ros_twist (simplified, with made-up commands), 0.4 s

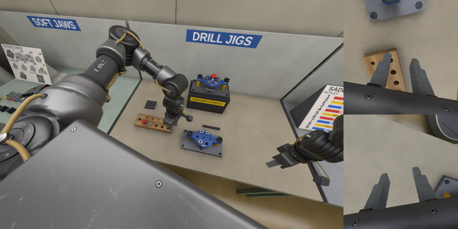R 441 -310 170, 0 0 -100, -73 68 0, 40. L 413 183 133, -1 0 -100, -99 17 0, 33. Base. Head 28 54. Camera 115 34 710, 52 28 -81, 47 -88 0

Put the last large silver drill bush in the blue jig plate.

right_twist: {linear: {x: 0.000, y: 0.000, z: 0.000}, angular: {x: 0.00, y: 0.00, z: 0.00}}
right_gripper: {position: 0.040}
left_twist: {linear: {x: -0.008, y: 0.230, z: -0.018}, angular: {x: -0.01, y: -0.01, z: 0.09}}
left_gripper: {position: 0.033}
cmd_vel: {linear: {x: 0.000, y: 0.000}, angular: {z: 0.000}}
head: {pan: 0.00, tilt: 0.00}
